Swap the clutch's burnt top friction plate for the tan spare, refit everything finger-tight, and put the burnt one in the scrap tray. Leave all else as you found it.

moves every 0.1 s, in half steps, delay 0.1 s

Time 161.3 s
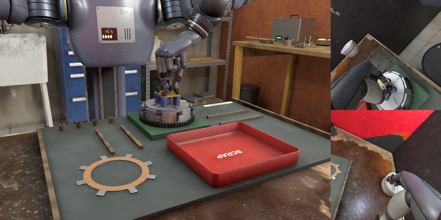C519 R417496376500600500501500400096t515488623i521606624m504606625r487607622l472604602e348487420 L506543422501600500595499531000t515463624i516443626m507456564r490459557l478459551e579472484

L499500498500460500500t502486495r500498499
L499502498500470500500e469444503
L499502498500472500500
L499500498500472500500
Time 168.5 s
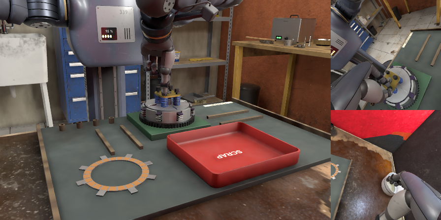C519 R416496376500600500501500400096t515488623i521606624m504606625r487607622l472604602e348486420 L502543411500600500495500400000t515464625i516444627m506456574r490460566l478461559e543485447

Li502511497m500500497r500500497l501500497
L500506500500480500500t501488497i501512496m500500497r500500497
L500508500500438500500t501487496i502514495m500500497l500500498e532504516
L502508499498408501500t502486495i503515494m500500497r500499498l500500498e553502527
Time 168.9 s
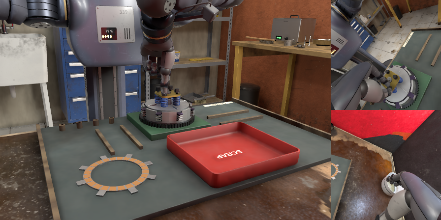C519 R416496376500600500501500400096t515488623i521606624m504606625r487607622l472604602e348486420 L502543411500600500501500400000t515463625i516444627m506456570r490460562l479460556e544485447

L500508500500398500500t503484495i503516494m500500497r500499498l500500498e566502539
L500506500501396502500e574500549
L499506498501394502500t506482494i502517493m500500497r499499497l500499498
L499506498500394500500e570488561
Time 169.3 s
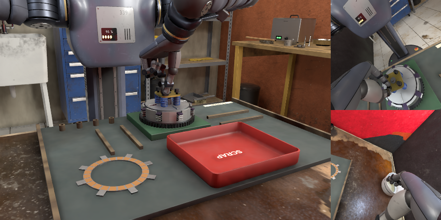C519 R417496376500600500501500400096t515488623i521606624m504606625r487607622l472604602e348487420 L502543411501600500567499426000t512463625i517444626m506456566r491459560l479460554e557485455

L501508497500394500500
L502508499499394503500t507483494m500499498r500499498l500499498e556468569
L502508499499396503500e539450564
L500506500499400503500t509483494i499517493e518432553
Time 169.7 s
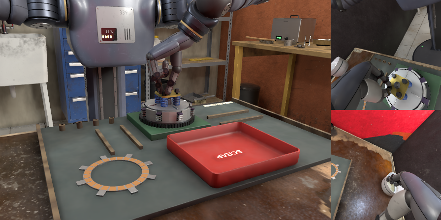C519 R416496376500600500501500400096t515488623i521606624m504606625r487607622l472604602e348487420 L502543411501600500600499496000t512462624i520445626m506456564r490458557l478459552e571480469

L499506498501408502500
L499508498501416502500e455388522
L500508500500438500500t509484495i500516494r500499500e440396510
L500508500500464500500t508485496i500513495e447428501
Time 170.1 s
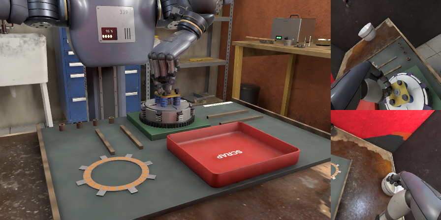C519 R417496376500600500501500400096t515488623i521606624m504606625r487607622l472604602e348487420 L502543411500600501583499555000t513462625i519445626m506455563r490458556l478459551e569460477

L500508500500476500500t505489497i499510497m500500501r500500501l501500501e449446496
L501510502500478500500i500508497m500501503r500501502l501501502e442446494
L503508501500478500500e438448494
L502508499500478500500i501511496m500501503r500501502l500501502e444460493
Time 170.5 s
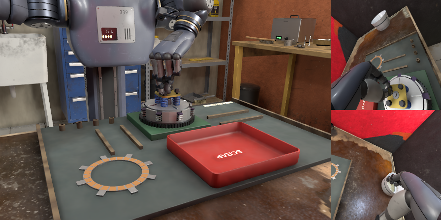C519 R417496376500600500501500400096t515488623i521606624m504606625r487607622l472604602e348487420 L502543411500600500563500578000t516464625i516444626m506455564r490458557l479459552e558446478

L500508500502478499500t503487496i501512496l500500501e459474494
L501508502503478501500t503485495i501513495e475486497
L503508501503478501500t504484495i502514495m500499499r500499499l500499499e492496497
L500508500502466499500t504483495i502515495m500499498e524522495
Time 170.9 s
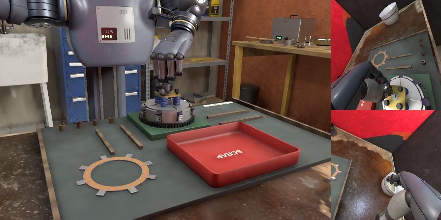C519 R417496376500600500501500400096t515488623i521606624m504606625r487607622l472604602e348487420 L502543411500600500550500587000t515463625i516444626m506456567r490459559l478460554e550440478

L502508499500442500500t504483494i503517494r500499498e545544489
L504506499498426501500
L501506497498412501500t504482494m500500498r499499498l500499499e497530463
L499506498500400500500
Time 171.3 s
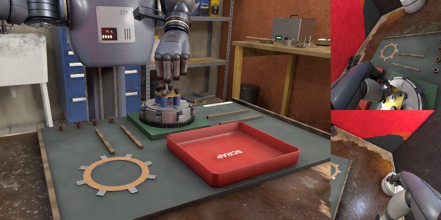C519 R417496376500600500501500400096t515488623i521606624m504606625r487607622l472604602e348487420 L502543411500600500513500599000t517463625i516444626m506455565r490458557l478459552e555445476

L499506498500396500500e454524441
L499506498499396498500e472556432
L502506499502396499500e474566431
L502506499502396499500
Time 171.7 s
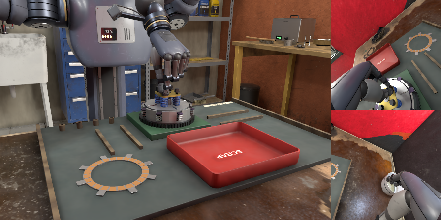C519 R416496376500600500501500400096t515488623i521606624m504606625r487607622l472604602e348487420 L502543411500600499441500581000t516464625i516444626m506455563r489457556l478458552e548453464

L500506500502394499500
L500506500500394500500
L502506499500396500500e453526467
L502504499502402499500t503483495i503514495l500500499
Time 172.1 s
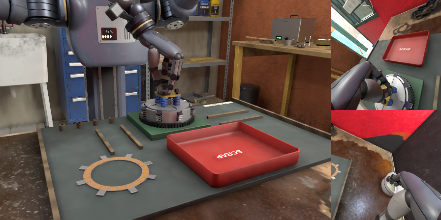C519 R416496376500600500501500400096t515488623i521606624m504606625r487607622l472604602e348487420 L502543411499600500401499515000t516464625i516445626m506455563r489457556l478458552e538460454

L500504500502468499500t501493498i501506498l500500499
L502504499500552500500t500501500i499500500l500500501
L502500499500598500500t501503500i499499500l500500501e534472528
L500500500500610500500t501503500i500497500
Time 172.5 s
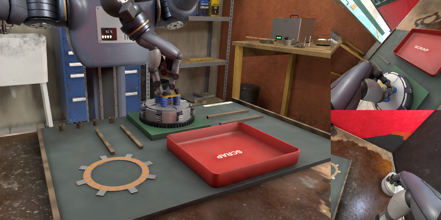C519 R416496376500600500501500400096t515488623i521606624m504606625r487607622l472604602e348487420 L502543411499600500400499494000t515465626i516444627m506455563r489457556l477458551e536462452

L500498500500610500500t500503499i500496499
L500496500500610500500t499505499i499493499m500500502r500502503l501502502e572486550
L500496500498608501500t499503499i499495499m500501507r500501503l501501502
L499498503498608501500t499500500i499498500m500500505r501502506l501502505e585508562
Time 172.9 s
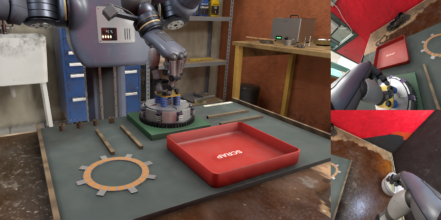C519 R416496376500600500501500400096t515488623i521606624m504606625r487607622l472604602e348487420 L502543410500600501429499570006t516469625i516440626m506455563r489457557l477458552e549457461

L499498503500608500500t499498500m500500503l500500503
L500498500500604500500m500501504l500500503e575520561
L500500500501590502500r500500502l501500502e551510549
L500500500501574502500m500501504r500501504l501501503e526496535
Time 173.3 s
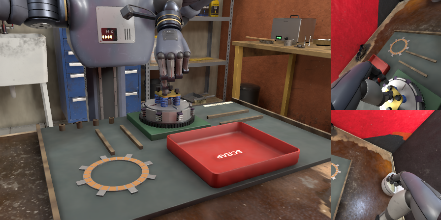C519 R417496376500600500501500400096t515488623i521606624m504606625r487607622l472604602e348487420 L502543411501600501502499600007t515469625i515437626m506456569r490459562l478460556e566460474

L502500499501564502500m500500502r500500502l501500501
L502500499501558502500t499501500m500499502r500500502l500500501
L501500497498556501500l500501501e533548507
L501500497498558501500l500501501e540582500
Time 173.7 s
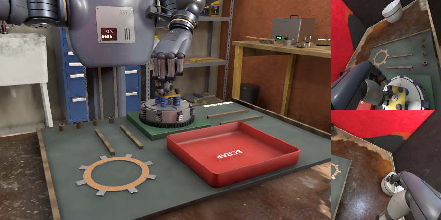C519 R416496376500600500501500400096t515488623i521606624m504606625r487607622l472604602e348487420 L502542411501600501551499586005t515467625i515438626m507457573r490460565l479460558e570461479

L502500499500558500500e536596495
L500500500500564500500e525604486
L500500500500578500500e509616473
L502502499500588500500e490602461
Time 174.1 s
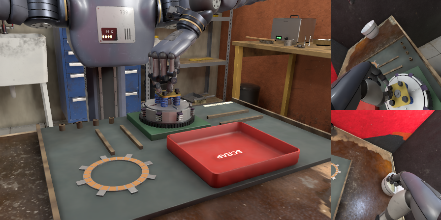C519 R417496376500600500501500400096t515488623i521606624m504606625r487607622l472604602e348487420 L502542411501600500584499555006t515468625i515438626m507456574r490459566l478461559e578481478

L503502501500598500500
L498500501500606500500
L498500501500610500500
L498502501499610498500e428502429
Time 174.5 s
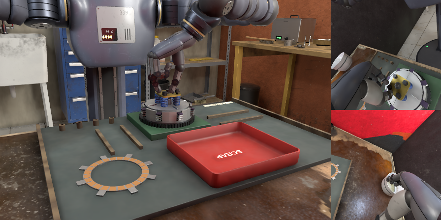C519 R417496376500600500501500400096t515488623i521606624m504606625r487607622l472604602e348487420 L502543411500600500599500485006t515468625i515438626m507456574r490459566l478461559e572497467

L500502500499610498500e422482436
L500502500499610498500
L500502500499610498500e421464449
L500504500499610496500t501496500i501505500e426434462
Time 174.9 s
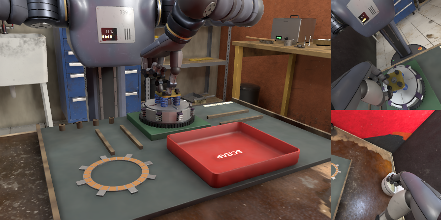C519 R417496376500600500501500400096t515488623i521606624m504606625r487607622l472604602e348487420 L502543411499600500564501423006t515468625i515438626m506456574r490459566l478461559e556497453

L502502499499610496500t500494500i501506500e429428471
L502502499499604496500i501506500e444446483
L504504499499566498500t500499500i501505500
L504504499500524500500t501495498i501506498
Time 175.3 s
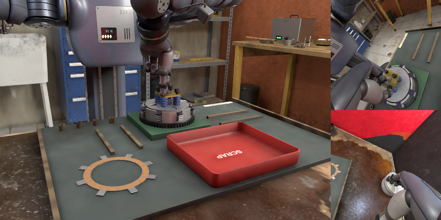C519 R416496376500600500501500400096t515488623i521606624m504606625r487607622l472604602e348487420 L502543411500600500477500403001t515465625i516442626m506456574r490459566l478461559e541484446

Lt501490496i502510496m500500497r500500497l501500498
Lt502484494i503514493
L502502499499494498500t502485495m500500497l501499497
L502502499497458499500i502514495m500500497r500500497l501500497
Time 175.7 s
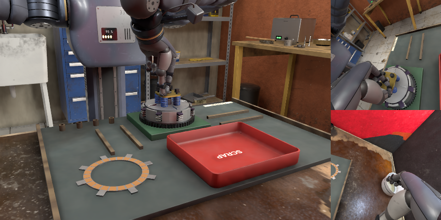C519 R417496376500600500501500400096t515488623i521606624m504606625r487607622l472604602e348487420 L502544411500600500466500406000t515464624i517444625m507456572r490459564l479461558e540484446

L502500499498414501500m500500497e535510512
L502500499498394501500m500500497r500500497l500500498
L502502499500390500500t504486495m500500497r500500497l500500498e564506533
L500502500501388502500
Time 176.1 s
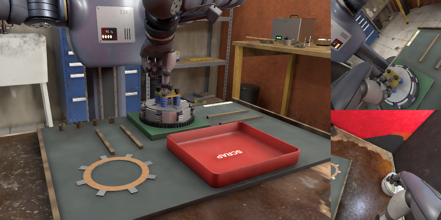C519 R417496376500600500501500400096t515488623i521606624m504606625r487607622l472604602e348487420 L502543411501600500518499402000t513464624i517444625m507456568r491460561l479461555e547486449

L499502498499388503500m500500497r499499497l500499498e578492554
L502502499498390501500
L502502499498390501500t505485496m500500497l500499498e572480567
L501502497499388503500
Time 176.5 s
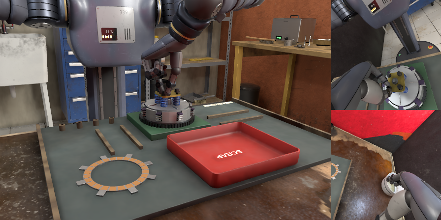C519 R417496376500600500501500400096t515488623i521606624m504606625r487607622l472604602e348487420 L502543411501600500579499439000t514464624i517444626m507456566r490459558l479460553e562484459

L502502499499388503500m500499498r500499499l500499499e553458572
L502502499498396501500
L502502499498404501500e506420549
L500502500499420503500r500499499
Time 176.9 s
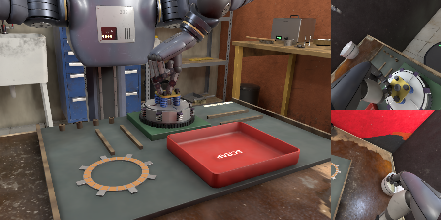C519 R417496376500600500501500400096t515488623i521606624m504606625r487607622l472604602e348486420 L502544411501600500597499525000t515463625i517444626m507455563r490458556l478459551e573475473

L500502500498446501500
L500502500500462500500
L498502501500468500500e451430501
L498502501500470500500
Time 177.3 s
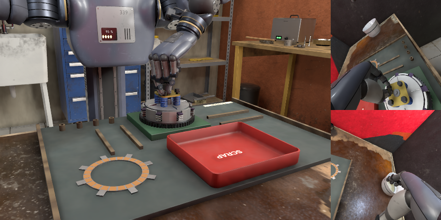C519 R417496376500600500501500400096t515488623i521606624m504606625r487607622l472604602e348487420 L502543411500600500575500566000t516463625i516444626m507455563r490457556l478458551e568459478

L498502501500468500500
L500502500500468500500e417428495
L500502500500472500500e437452496
L501502502500476500500e465476498
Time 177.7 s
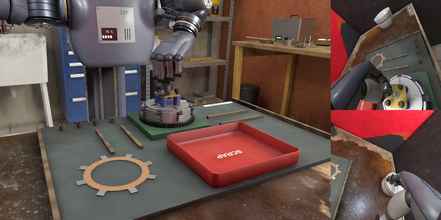C519 R417496376500600500501500400096t515488623i521606624m504606625r487607622l472604602e348487420 L502543411500600500557500582000t515464625i516444626m507455563r490457556l478458551e553443478

L501502502500478500500
L500502500500478500500e504504499
L500502500500478500500
L500502500500478500500
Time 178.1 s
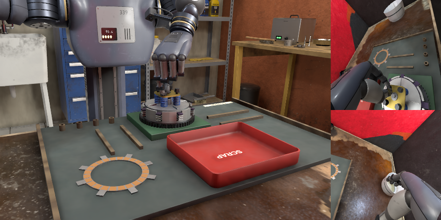C519 R417496376500600500501500400096t515488623i521606624m504606625r487607622l472604602e348487420 L502543411500600500542500591000t515463625i516444626m507455563r490457556l478458551e549440478

L500502500500478500500
L500502500500478500500
L500502500499480498500
L499502498499480498500
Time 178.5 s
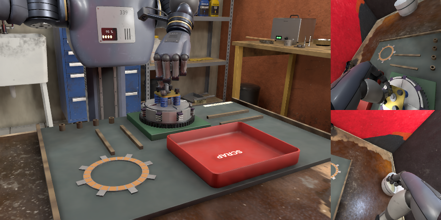C519 R417496376500600500501500400096t515488623i521606624m504606625r487607622l472604602e348487420 L502543411499600500527500596000t516463625i516444626m507455563r490457556l478458551e554444477

L499502498500464500500
L500502500500432500500
L499502498500408500500e471520453
L499502498500396500500e470538439
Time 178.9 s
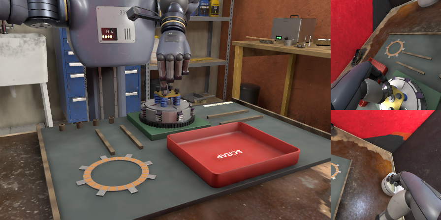C519 R417496376500600500501500400096t515488623i521606624m504606625r487607622l472604602e348487420 L503543411500600500495500600000t516464625i516444626m507455563r490457556l478458551e552445474

L499502498500392500500e477562429
L500502500502390499500e469566429
L502502499502390499500
L500502500502390499500
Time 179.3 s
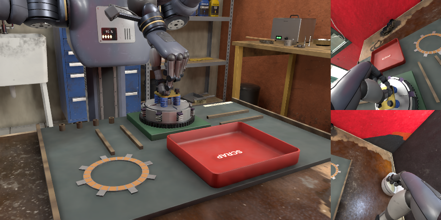C519 R417496376500600500501500400096t515488623i521606624m504606625r487607622l472604602e348487420 L503543411499600500425500566000t515464625i517445625m507455563r490457556l478458551e546456460

L500502500502388499500t504484494i501512495e442526460
L500502500502390499500
L500500500502418499500t503490497i501508497
L500500500502500499500t501498500i501502500
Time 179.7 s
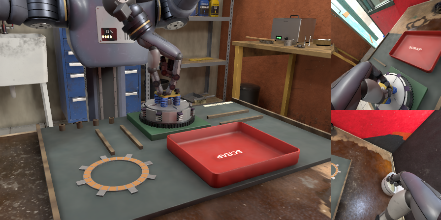C519 R416496376500600500501500400096t515488623i521606624m504606625r487607622l472604602e348487420 L502543411500600499401500489000t515464625i516445625m507455563r490457556l478458551e535462451

L502498499501574502500t500502500i500499500e525478520
L502496499501604502500t500503500i500498500
L500496500500610500500t500503500i500497499
L498496501500610500500t500503500i500496500m500500501r500500501l500500501e566482545
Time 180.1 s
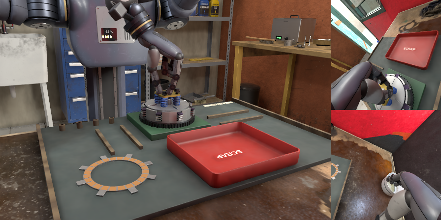C519 R416496376500600500501500400096t515488623i521606624m504606625r487607622l472604602e348487420 L503543411500600500403500523003t515467625i516443626m507455563r490457556l478458551e539459454

L498496501500610500500m500501505r500500503
L501498502500608500500t499501499i499498500m500501504r500501504l501502505e584502558
L501498502500608500500t500499500i499499500m500501507r500502507l500501503
L500498500500606500500r500501504l501503504e582520563
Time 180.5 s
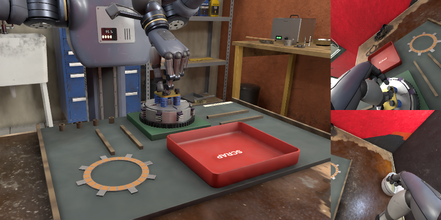C519 R416496376500600500501500400096t515488623i521606624m504606625r487607622l472604602e348487420 L502543411500600500452500588007t515470625i516439626m507456566r490458558l478459553e555458465

L500500500500600500500t500499500r500499504l501502503
L501500502501584502500m500500502r500500502e538504543
L500500500501568502500m499500502r500501503
L501500497500560500500l500500501
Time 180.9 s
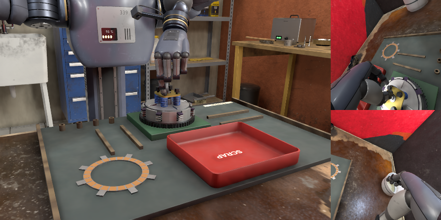C519 R417496376500600500501500400096t515488623i521606624m504606625r487607622l472604602e348487420 L502543411501600501524499597005t515467624i515438626m507456571r490458564l479462557e568460477

L501500497501558502500m500500502
L502500499501558502500m500500502l500499501e536562505
L500498500498560501500e542594499
L500500500498562501500l500499501e533602492
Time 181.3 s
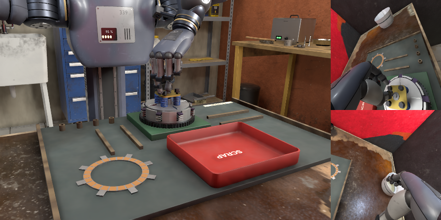C519 R416496376500600500501500400096t515488623i521606624m504606625r487607622l472604602e348487420 L502542411500600501559499580005t515468624i515438626m506457573r490460566l479462558e574467479

L500500500500570500500e518610480
L500502500500584500500e501616468
L503502501500594500500
L502500499499602498500
